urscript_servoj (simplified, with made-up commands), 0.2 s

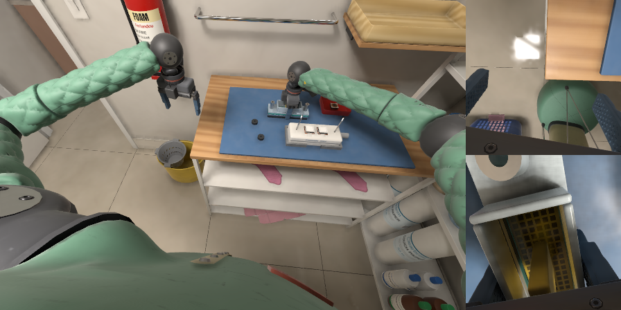R joints 71 20 -88 73 -106 81 -48, 892 -20 26, -1 -1 -100, -98 -20 1, 58. L joints 41 64 -43 125 74 -102 51, 608 360 197, 0 0 -100, 0 -100 0, 110. Torso joints 766. Base. Camera 134 25 694, 54 16 -82, 29 -96 0
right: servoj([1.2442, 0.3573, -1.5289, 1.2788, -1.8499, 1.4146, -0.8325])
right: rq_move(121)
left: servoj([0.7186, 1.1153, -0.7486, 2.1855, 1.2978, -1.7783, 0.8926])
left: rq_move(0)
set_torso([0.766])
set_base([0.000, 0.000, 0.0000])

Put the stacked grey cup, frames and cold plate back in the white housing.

right: servoj([1.2512, 0.3629, -1.5260, 1.2923, -1.8458, 1.4235, -0.8265])
right: rq_move(146)
set_base([0.000, 0.000, 0.0001])
